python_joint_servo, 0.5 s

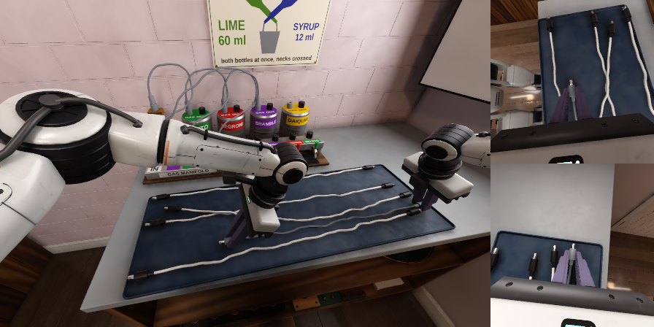R joints 108 75 -122 95 68 -82 -71, 434 -576 25, 3 -43 -90, -100 -8 0, 16. L joints 100 -9 -111 80 104 -95 0, 384 0 25, -3 42 -91, 100 8 0, 16. Torso joints 311. Base. Camera 155 -9 470, 76 -8 -65, -11 -99 0
right.servo_j([1.890, 1.317, -2.136, 1.664, 1.193, -1.434, -1.244])
right.gripper.move(0.016)
left.servo_j([1.742, -0.164, -1.941, 1.402, 1.817, -1.650, 0.003])
left.gripper.move(0.016)
torso.move(0.311)
base.move(0.000, 0.000, 0.000)

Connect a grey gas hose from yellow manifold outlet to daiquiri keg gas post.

right.servo_j([1.978, 1.243, -2.000, 1.551, 1.392, -1.614, -1.201])
right.gripper.move(0.000)
left.servo_j([1.859, -0.023, -1.838, 1.480, 1.890, -1.646, 0.075])
left.gripper.move(0.000)
